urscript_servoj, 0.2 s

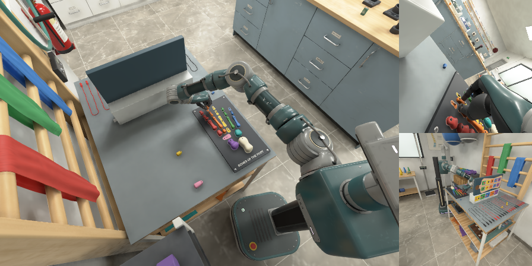R joints 100 71 -135 62 92 -114 137, 292 -598 845, -38 19 -90, -87 -39 29, 1, tips 16 35 125, 16 58 126, 7 44 68, -10 41 60, -21 40 55. Torso joints 641. Base. Camera 427 19 1692, -7 -48 -88, -98 18 -2
servoj([1.7450, 1.2420, -2.3537, 1.0877, 1.6021, -1.9968, 2.3987])
rq_move(253)
set_thumb([0.016, 0.035, 0.125])
set_index([0.016, 0.058, 0.126])
set_middle([0.007, 0.044, 0.068])
set_ring([-0.010, 0.041, 0.060])
set_little([-0.021, 0.040, 0.055])
set_torso([0.641])
set_base([0.000, 0.000, 0.0000])

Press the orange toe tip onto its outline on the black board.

servoj([1.7734, 1.2956, -2.3184, 1.1634, 1.5411, -1.9764, 2.4045])
rq_move(255)
set_thumb([0.017, 0.040, 0.124])
set_index([0.017, 0.053, 0.123])
set_middle([0.006, 0.044, 0.068])
set_ring([-0.010, 0.042, 0.060])
set_torso([0.638])
set_base([0.000, 0.000, 0.0001])
